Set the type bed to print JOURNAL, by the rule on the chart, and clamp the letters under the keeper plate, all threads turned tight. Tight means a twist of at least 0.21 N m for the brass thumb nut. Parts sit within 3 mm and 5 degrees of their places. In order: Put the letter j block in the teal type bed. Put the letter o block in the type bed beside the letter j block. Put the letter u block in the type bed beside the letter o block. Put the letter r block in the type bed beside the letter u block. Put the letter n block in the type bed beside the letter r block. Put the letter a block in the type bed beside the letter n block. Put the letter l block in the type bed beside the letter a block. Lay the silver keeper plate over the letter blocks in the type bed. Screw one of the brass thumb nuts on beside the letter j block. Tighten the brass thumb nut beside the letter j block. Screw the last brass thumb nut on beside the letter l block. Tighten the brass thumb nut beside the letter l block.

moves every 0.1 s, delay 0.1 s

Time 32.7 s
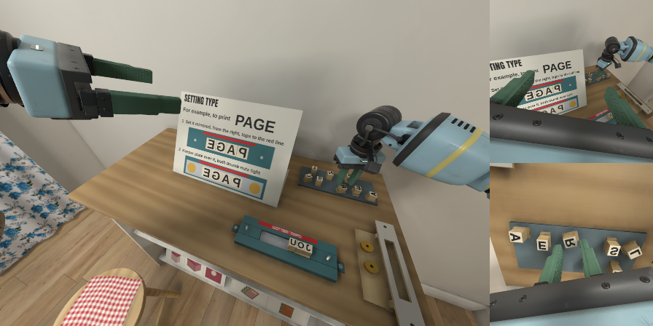C541 R583603343500600501400500505027e620553276 L469520317572531561562511422110e384565278

R500512499
R499511500
R500508500
R500505500
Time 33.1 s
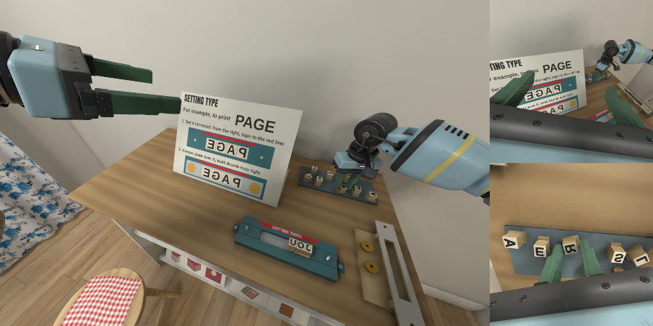C541 R583608343500600500400500505027e620555276 L469520317572532561562511422110e384565278

R500503500
hold
hold
R500500501500501500488
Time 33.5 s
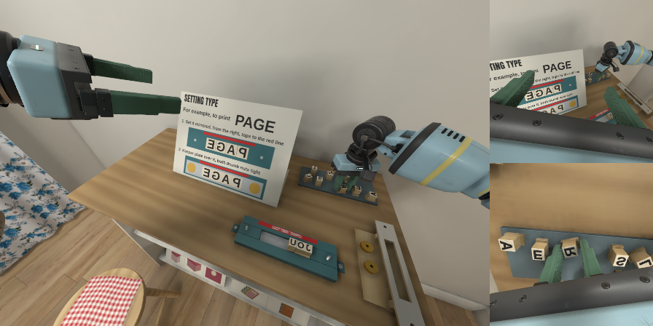C541 R583609343500600500400500505027e620555276 L469520317572531561562511422110e384565278

hold
R500499500
hold
hold
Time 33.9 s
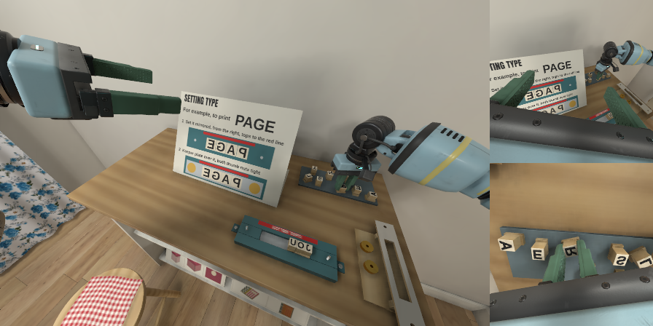C541 R583609343500600500400500506019e620555276 L469520317572531561562511422110e384565278

hold
R500495500
R500488500
R498476498500498499500
R494468494499496499500
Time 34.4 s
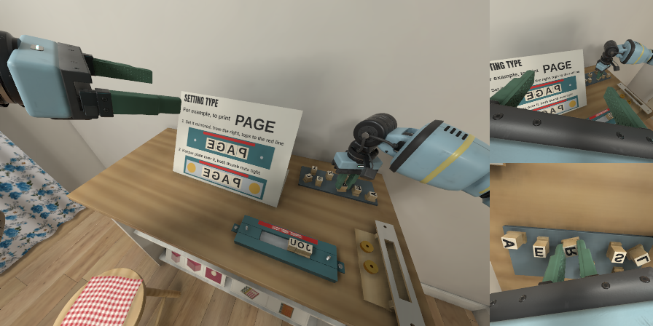C541 R583606343500600501400500506019e620554276 L469520317572531561562511422110e384565278

R479470484499487500500e502485499
R464478473499478500500
R456488465499472500500
R453496463499470500500
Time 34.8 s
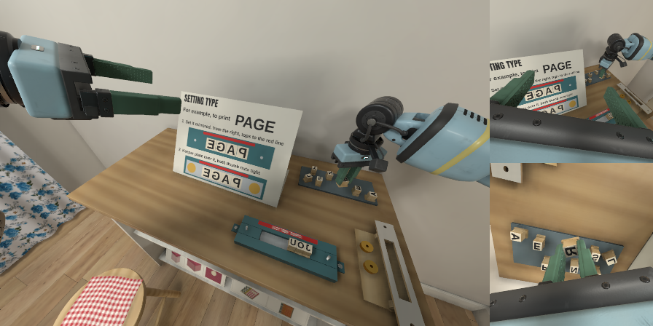C541 R574594337500600500401501487019e620549276 L469520317572531561562511422110e384566278

R452501462499470500500
R451502462499470500500
R451501462499469501500
R452501463499469501500
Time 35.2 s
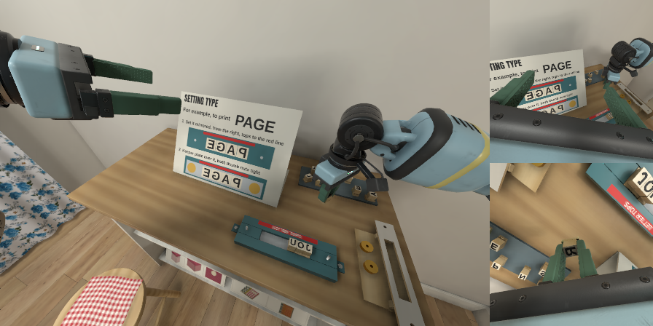C541 R553593320501600501416501445019e617549279 L469520317572532561562511422110e384566278

R453501463499470500500e475499518
R454502464499472500500e472499519
R461507470499476500500e474503516
R471512477499481500500
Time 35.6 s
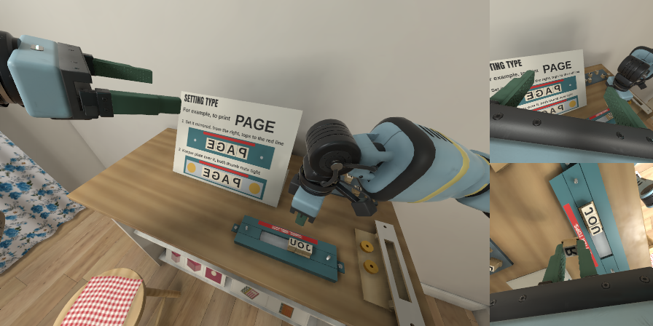C541 R533594304500600500448500414019e606549287 L469520317572531561562511422110e384565278

R484514487500489500500
R494513495
R498507500500499501500
hold
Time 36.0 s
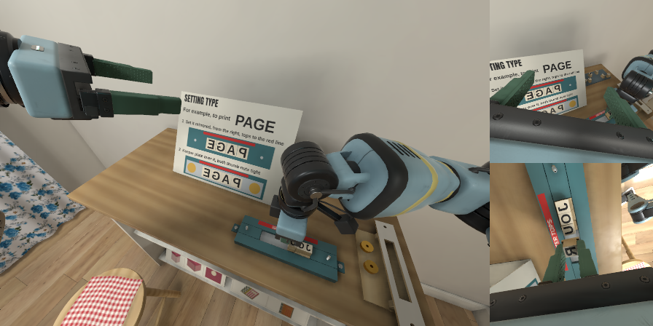C541 R524599298500600500465500406019e600553290 L469520317572532561562511422110e384566278

R500500500
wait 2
R500501500
R500503500500501500500
R501505500
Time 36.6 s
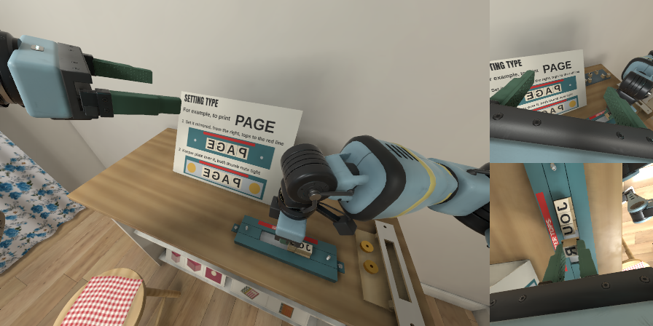C541 R524600298500600500465500406019e600553290 L469520317572531561562511422110e384566278

R501507500
R500509500
R500510500
R500509500
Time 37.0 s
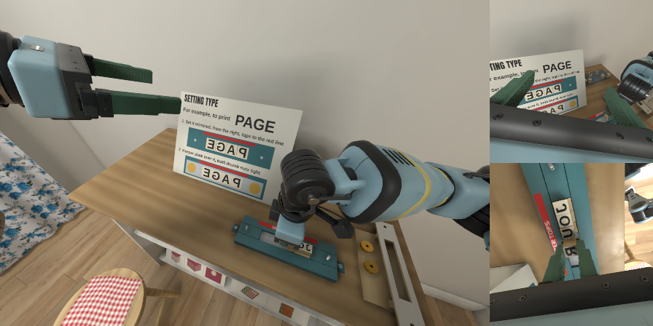C541 R525603298500600500464500407019e600555290 L469520317572531561562511422110e384566278

R500508500
R500507500
R500506500
R500504500
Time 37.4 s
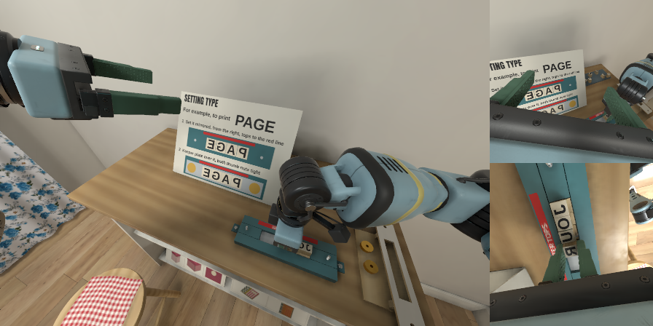C541 R525606298500600500464500407019e600557289 L469520317572531561562511422110e384566278

R501502499
R501501499
hold
hold
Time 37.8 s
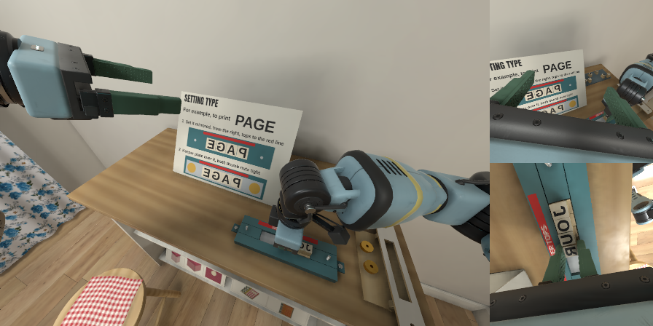C541 R525608298500600500464500407019e601557289 L469520317572531561562511422110e384566278

R500500500500500500510
R500500500500500500508
hold
hold
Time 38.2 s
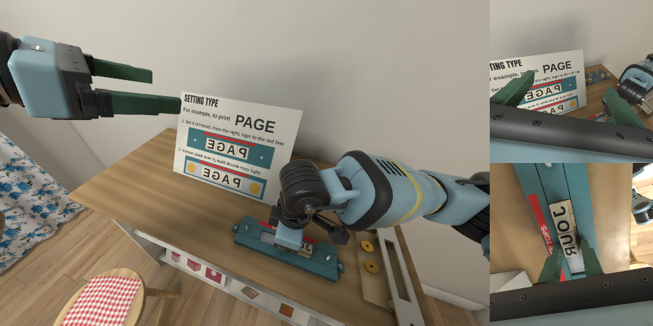C541 R525608298500600500464500407027e601557289 L469520317572531561562511422110e384566278

hold
hold
R500495500
R500488500500501500500
R503479503500505500500
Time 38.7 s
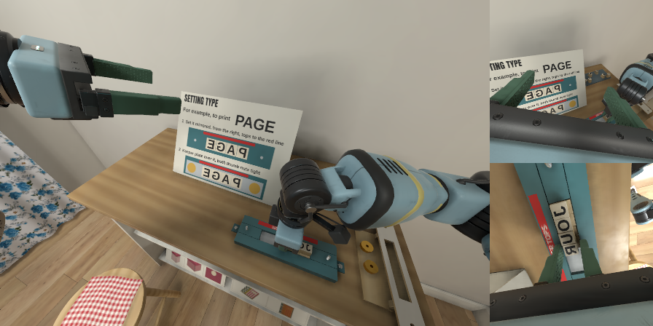C541 R525605298500600500464500407027e601556289 L469520317572531561562511422110e384566278

R506473507500511500500
R513477515500521500500
R519485522500530501500
R522493525500535501500
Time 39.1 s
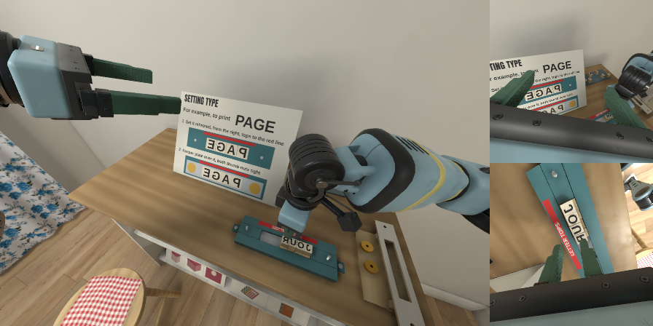C541 R529597302500600500444500417027e603552289 L469520317572531561562511422110e384566278

R522497526501537500500e512495493
R522499526501538500500
R522499526501537500500
R522500526501537500500
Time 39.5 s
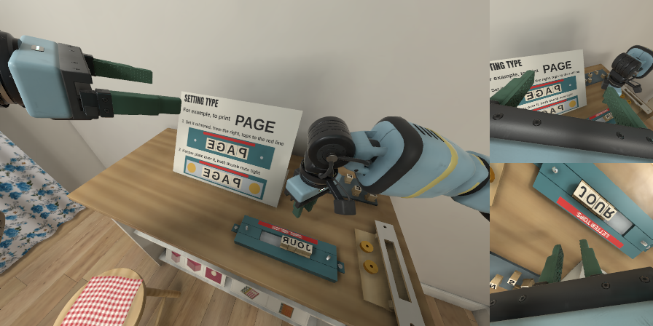C541 R540595315500600500406500466027e609551285 L469520317572531561562511422110e384566278

R522500526501537500500
R522500526501537500500
R523500526501537500500
R522500526501536500500
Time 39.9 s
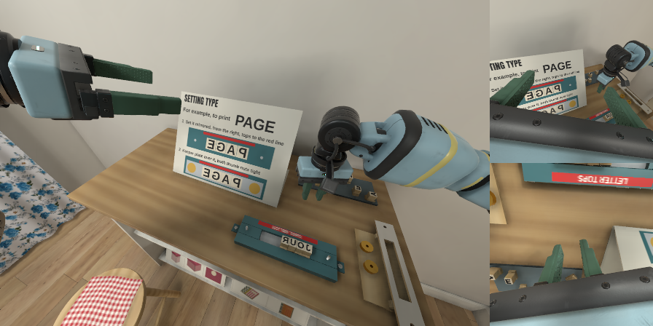C541 R548595325500600500401500515027e611551283 L469520317572531561562511422110e384566278

R522500526501536500500e502496499
R522499526501537500500
R522499526501537500500
R522500526501537500500
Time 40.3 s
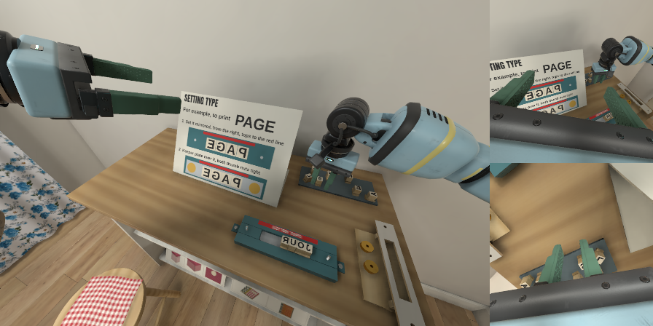C541 R558595336500600500424500565027e612550283 L469520317572531561562511422110e384565278

R522500526501537500500
R522500526501537500500
R522500526501536500500
R521501526501536500500
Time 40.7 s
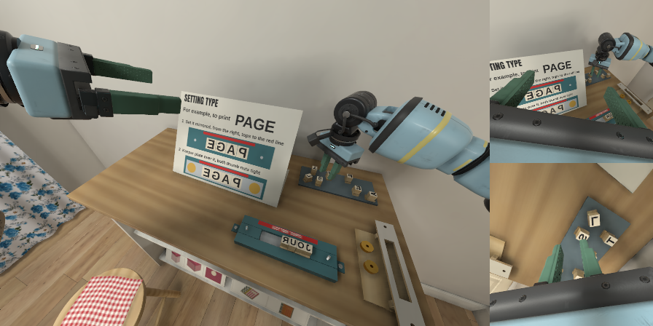C541 R569595349500600499476501597027e609549285 L469520317572532561562511422110e384565278

R520503525502535499500
R518508521501530499500
R514512516501523500500
R508514509501513500500
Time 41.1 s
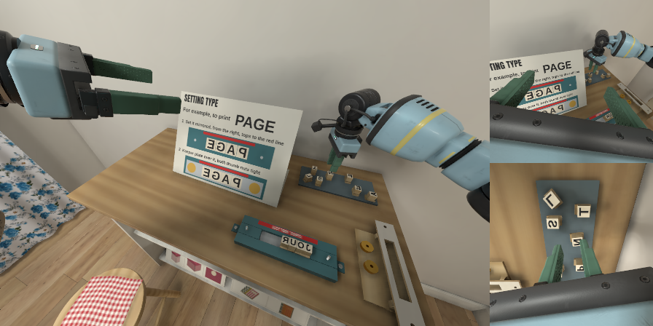C541 R576598357500600499517501598027e606550287 L469520317572532561562511422110e384565278

R502512503
R500507501
hold
hold
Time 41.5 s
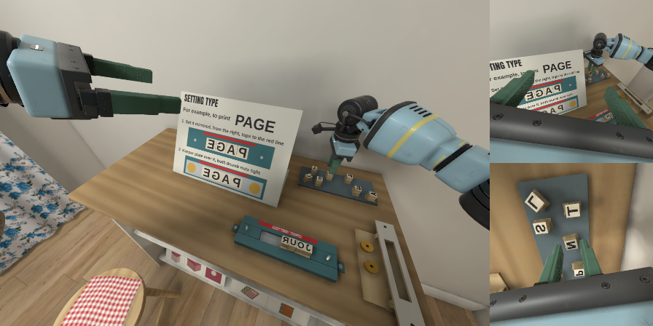C541 R577602359500600500525500597027e605552288 L469520317572531561562511422110e384565278

hold
R500502499
R500504499
R501508499
R501511499
R501513500
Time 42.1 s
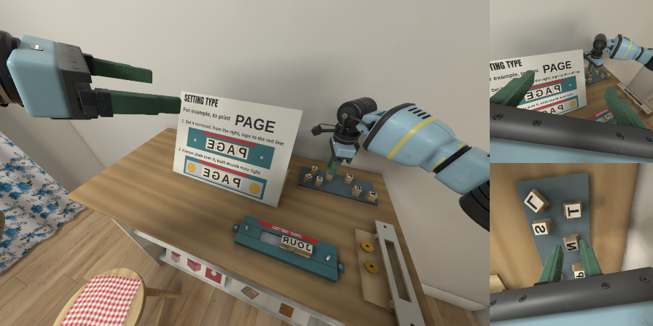C541 R578604358500600500524500597027e605553287 L469520317572531561562511422110e384565278

R500512500
R499509500
R500505500
R500502500
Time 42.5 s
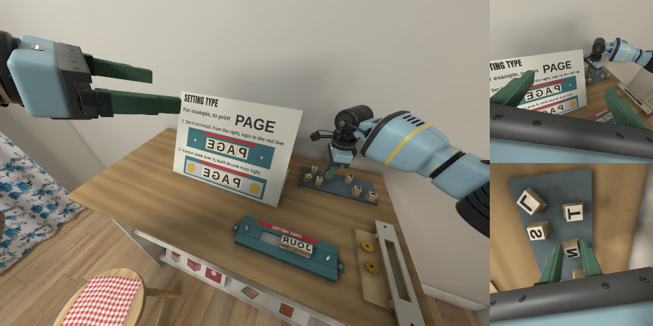C541 R578609358500600500524500597027e605555287 L469520317572532561562511422110e384565278

hold
R500500500500501500488
hold
R500500500500500500500
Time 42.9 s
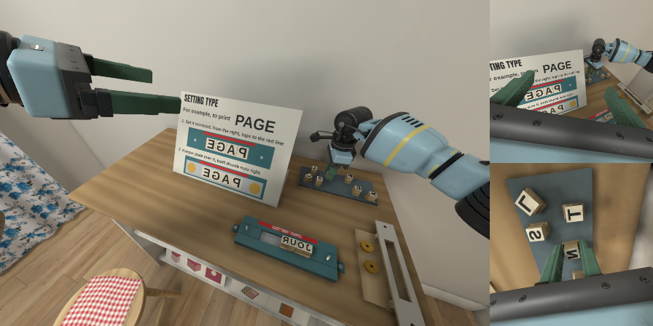C541 R578609358500600500525500597020e605555287 L469520317572531561562511422110e384565278

hold
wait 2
R500494500
R500487500
R500475499
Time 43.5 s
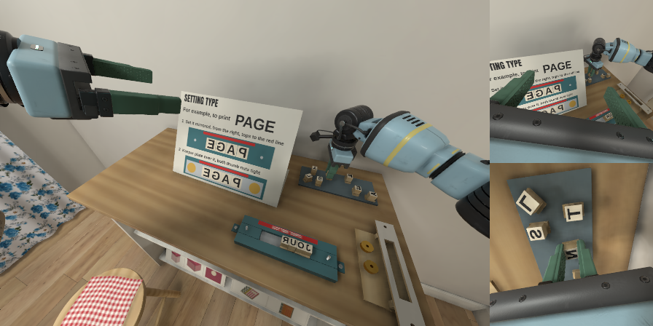C541 R578606358500600500525500597019e605554287 L469520317572531561562511422110e384565278

R499468495
R495469479
R489479460
R480490450e527499480
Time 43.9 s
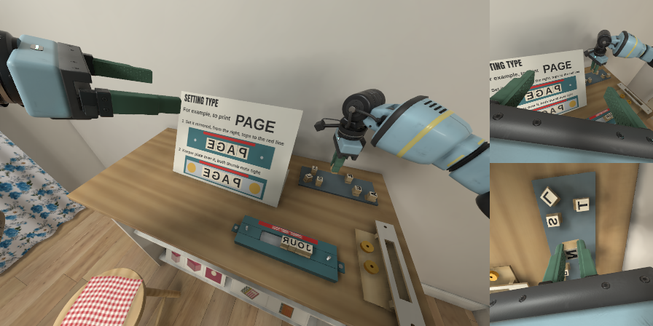C541 R576595352500600501525499597019e608550285 L469520317572531561562510422110e384565278

R472498448e520500484
R464501450
R458502453
R454501458500501500500
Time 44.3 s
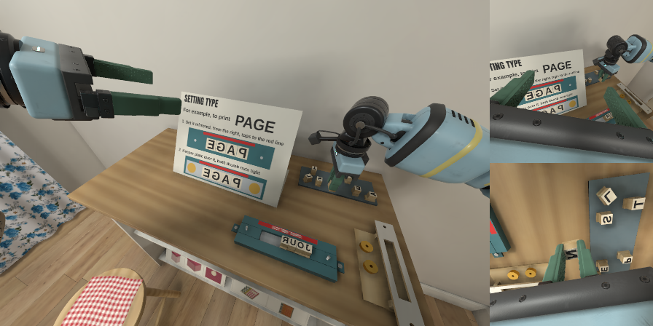C541 R561594329500600500525500597019e617551279 L469521317572531561562511422110e384566278

R451501461500502501500
R449501463500503501500
R449501465500504500500
R449501466500505500500e470501520
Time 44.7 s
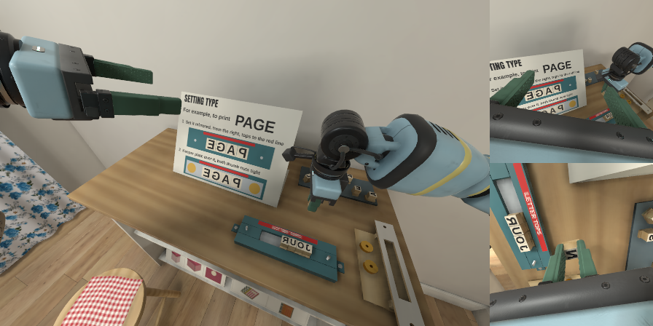C541 R542594314500600501528499596019e612552283 L469520317572532561562511422110e384566278

R451501468500505501500e469492519
R459506473500504501500e472489516
R470511479500503500500e479496511
R484514488
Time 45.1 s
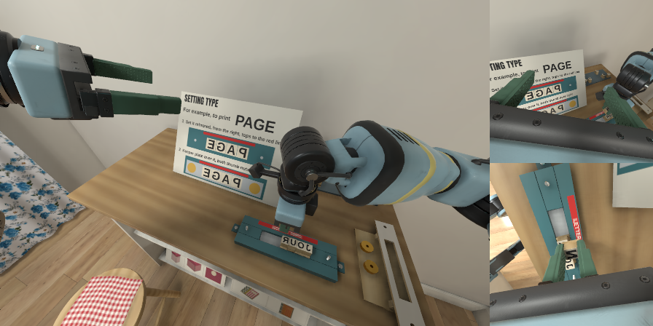C541 R522596300501600500535499594019e597550292 L469520317572532561562510422110e384566278

R495512496
R500509500
hold
R500500500
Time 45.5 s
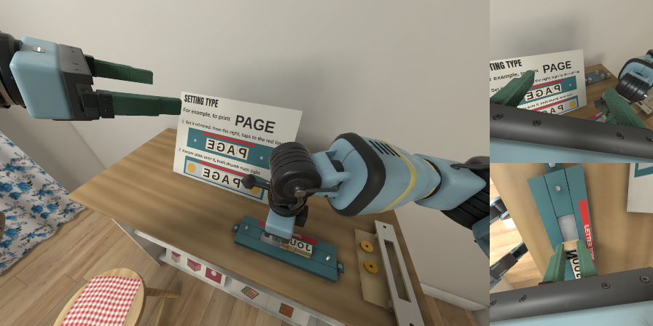C541 R520600300500600500535500594019e595552292 L469521317572532561562511422110e384566278

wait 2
R500501500
R500503500499500499500
R500506499
R500509499
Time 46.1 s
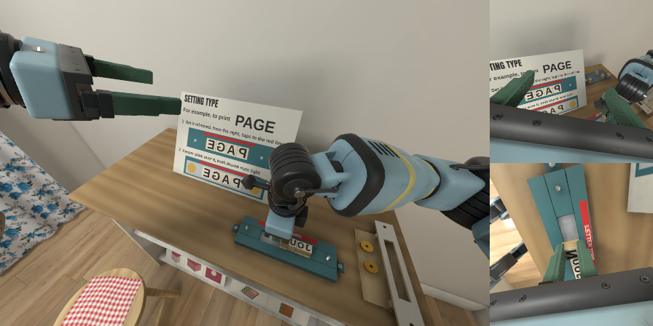C541 R520601299501600499535500594019e595553292 L469521317572531561562511422110e384566278

R500511499
R501512500
R500510500
R500507500
